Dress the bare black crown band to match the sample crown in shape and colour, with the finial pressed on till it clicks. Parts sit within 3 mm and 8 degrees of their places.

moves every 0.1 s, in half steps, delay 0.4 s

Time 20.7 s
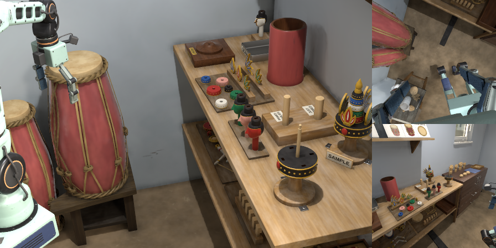C533 R392709613500600499577499436138e374618530

hold
B502501498
B508504493
B516507487
B524510480
B532513473
B539517467
B545519462
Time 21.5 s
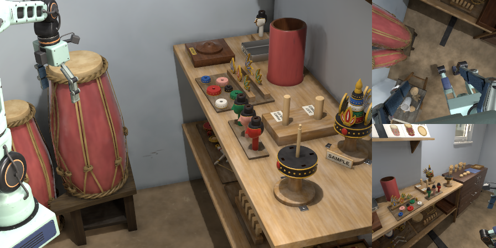C533 R394709615500600499576500435138e375618532

B550521458
B555522454
B559523450
B561524448
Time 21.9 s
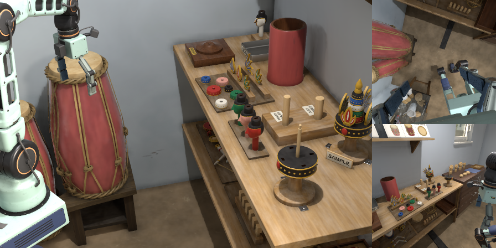C533 R408709628500600499570500428138e381618545

B562525447
B563525447
B564525446
B563525447
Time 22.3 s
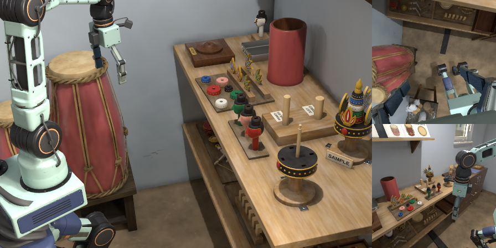C533 R434709646500600499559500419138e394618567

B560524449
B556523453
B552521456
B546519461
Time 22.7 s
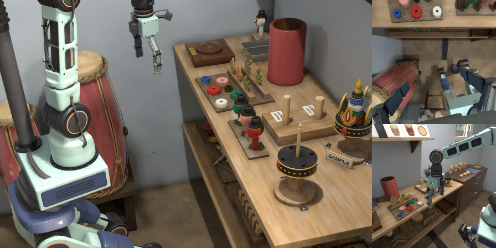C533 R465709661500600499544500410138e412618590

B540517465
B534514471
B527511478
B519508484
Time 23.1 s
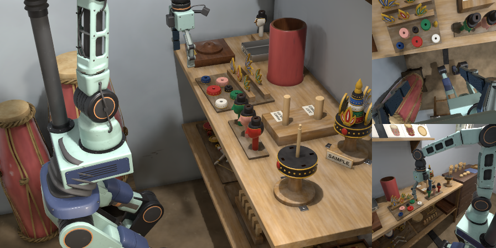C533 R494710671499600499531499405138e432618608

B510505490
hold
hold
hold
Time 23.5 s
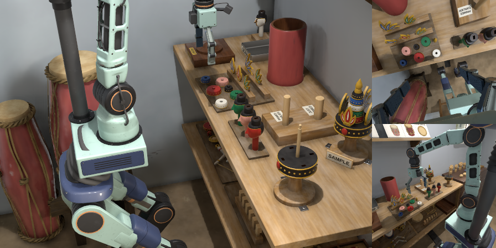C533 R511710674499600499523500403138e446618617

hold
hold
R500496500
R500486500e500486500
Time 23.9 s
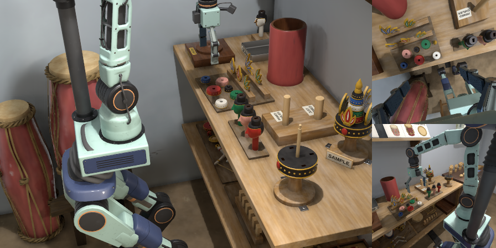C533 R513709674499600499522499402138e448618619

R500472500e500470500
R500462500e500460500
R500454500e500458500
R500448500e498458499
R500452500e498460499
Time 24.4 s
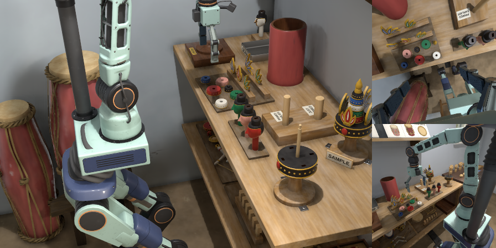C533 R513708674499600499522499402138e448617619

R500458500e500460500
R500460500e502460501
R500464500e502460501
R500464500e502460501
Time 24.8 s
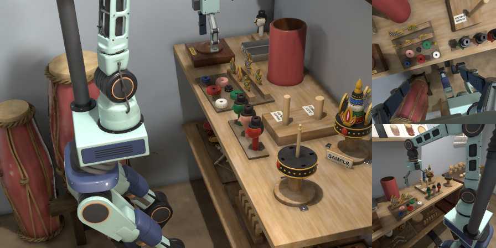C533 R513698674500600499522499402138e448608619

R500460500e500460500
R500460500e500460500
R500460500e500460500
R500460500e500460500
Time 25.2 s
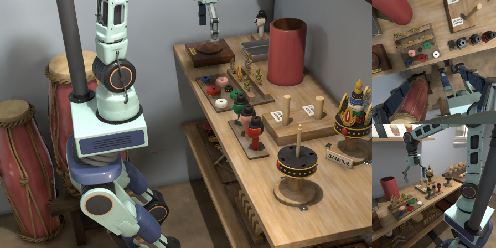C533 R513689674500600499522499402138e448599619

R500462500e500460500
R500462500e500460500
R500464500e500460500
R500472500e501460502
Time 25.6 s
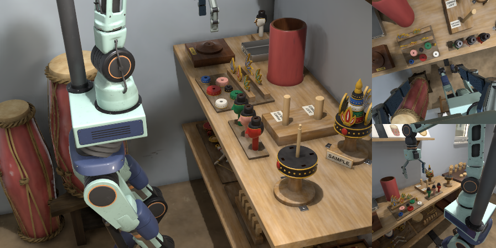C533 R513679674500600499522499402138e448590619

R500486500e502474501
hold
hold
hold
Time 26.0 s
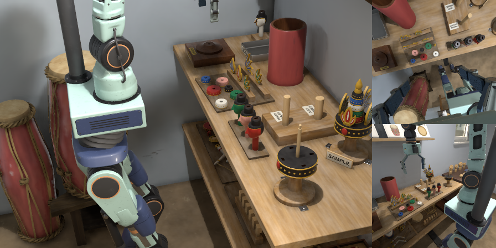C533 R513670674500600499522499402138e448581619

hold
hold
R503518509
R506538521
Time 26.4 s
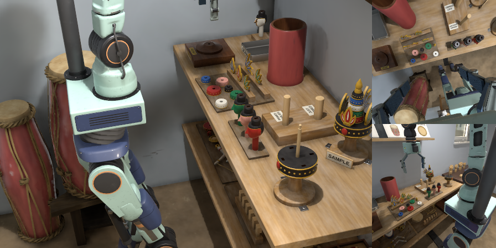C533 R513670674499600499522499402138e449578619

R511560533
R515574540
R516582544
R515584546
R515584546
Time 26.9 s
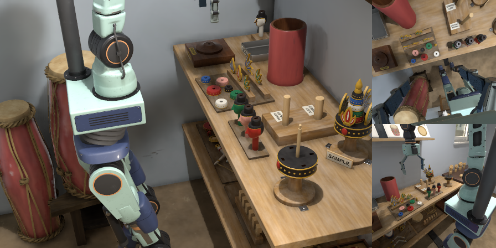C533 R514674676499600499522499402138e451578620

R515586546
R517586543503500497500
R514586536
R509586526
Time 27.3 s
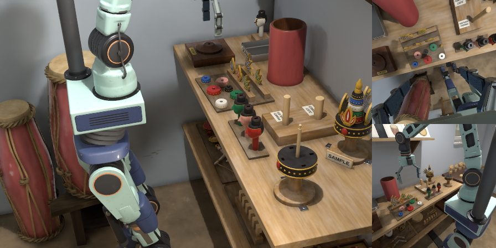C533 R517691686499600499522499402138e463582629

R507580517
R503562509
R501540502
R500518500
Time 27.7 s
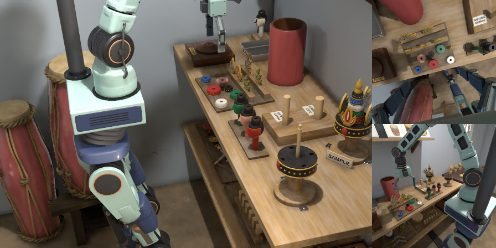C533 R520711695500600499522499403138e475590640

hold
R500500500
hold
hold
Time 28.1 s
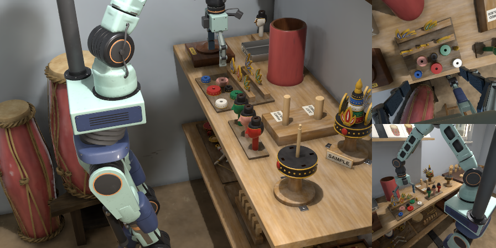C533 R521725697500600500522500402138e481595646

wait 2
R495522496500500500460
R490546493500502500460
R486568490500502500460
R485576487500500500460
R488564490500500500460
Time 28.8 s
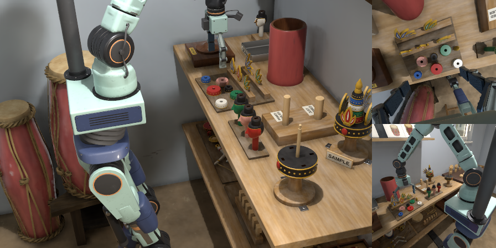C533 R521726697500600500522500402138e481596646

R493542496500500500465
R496520499
R500506500
hold
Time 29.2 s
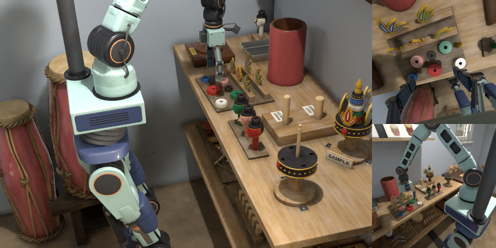C533 R518739695500600500521500402103e485601651

hold
hold
hold
hold
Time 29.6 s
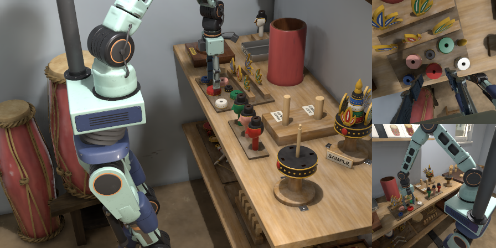C533 R517745694500600500521500402069e487603653

R498518499
R498536499
R500542500
R500534500
R500520500
hold
R500500500
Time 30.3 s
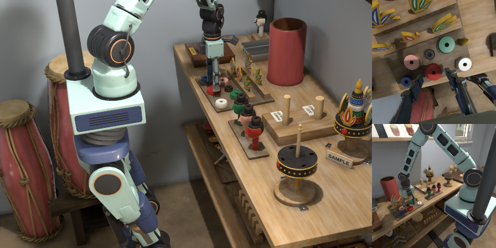C533 R517748694500600500521500402069e488606655

R500500500500500500460
R500500500500500500460
R500500500500500500460
R500500500500500500460
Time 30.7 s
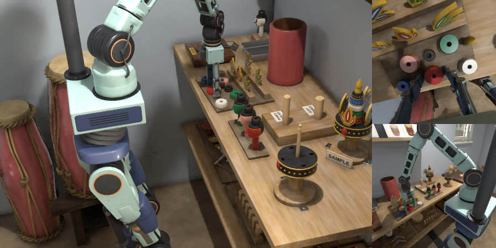C533 R517754694500600500521500402069e490609657

R500500500500500500490
R500500500500500500490
R500500500500500500490
hold
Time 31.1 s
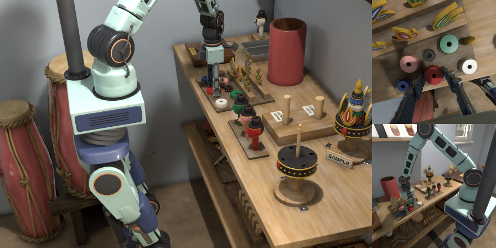C533 R517754694500600500521500402057e490609657

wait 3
R500476500
R501450496
R504424487
R511410478500502500500
R517408463499506502500
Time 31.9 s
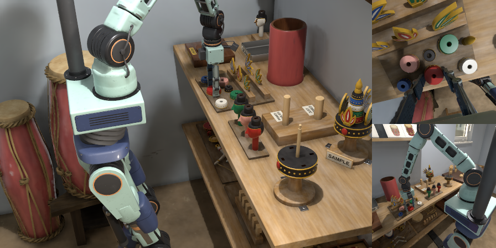C533 R517753694500600500521500402057e490609657

R524414449499508502500
R532422436499508502500
R534430427498510501500
R537442419498512501500
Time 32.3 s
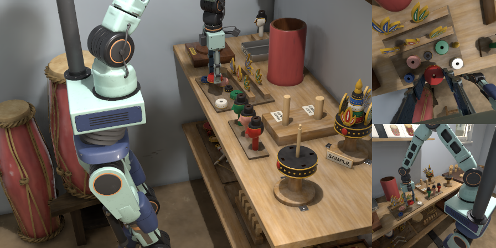C533 R519736691500600500520500402057e484599649

R540450414498510499500
R543458411500510500500
R544462409500512500500
R546468407498512499500
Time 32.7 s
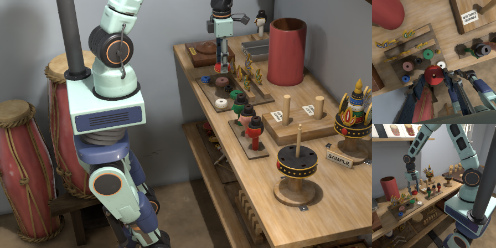C533 R526719676500600500513500401057e478590635

R544472409498512499500
R545474407498512499500
R545476407498512499500
R545478407498512499500
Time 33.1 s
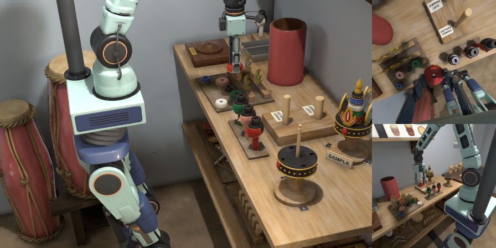C533 R535710656500600501505501400057e474585625

R545478407500512500500
R545478405500512500500
R545478405498512499500
R545478407498512499500
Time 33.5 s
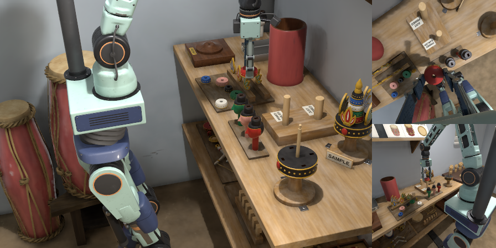C533 R544705638500600500497500400057e474584619

R545476407498512499500
R545476405498512499500
R545478405500512500500
R545478405500512500500
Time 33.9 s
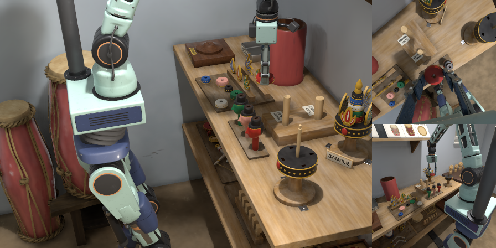C533 R555699615500600500486500401057e477586613

R545478407498512499500
R545478405498514499500
R547480406499512498500
R545482405499512498500
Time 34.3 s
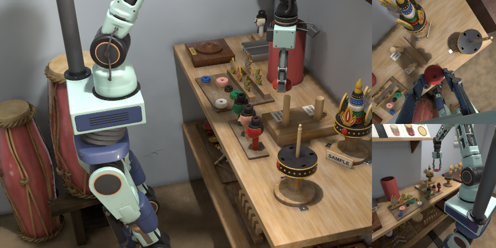C533 R564695596499600500478500402057e484589607

R545482407498512499500
R539486420500510500500
R532494434501508498500
R520504460499506498500
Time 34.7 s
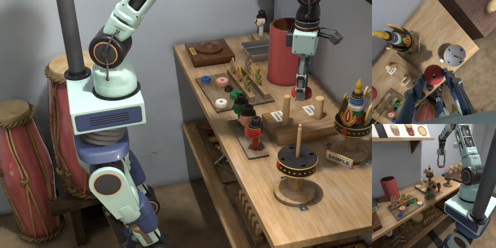C533 R574690575499600500469500405057e493596600

R510510482
R504508495
hold
hold
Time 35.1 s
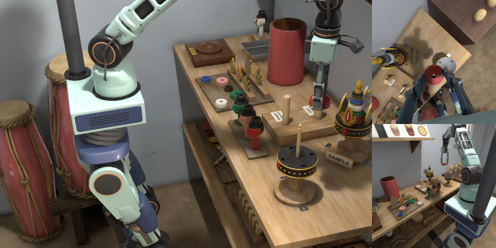C533 R583687556499600500461500408057e502606591

hold
hold
hold
hold
R481504492
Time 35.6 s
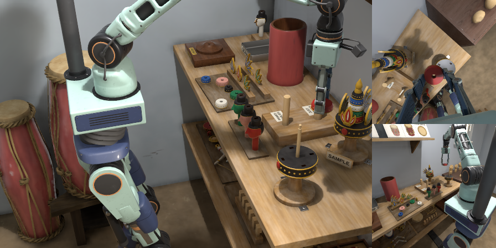C533 R583689555500600500460500408057e503608590

R461510482
R449512474
R447512474
R452516477
R463520485
R479522492
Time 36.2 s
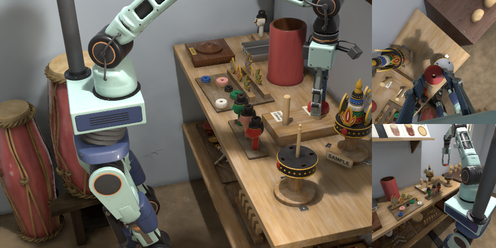C533 R579690553500600500460500408057e500605590

R491524495
R498526499
R500526500
R500526500
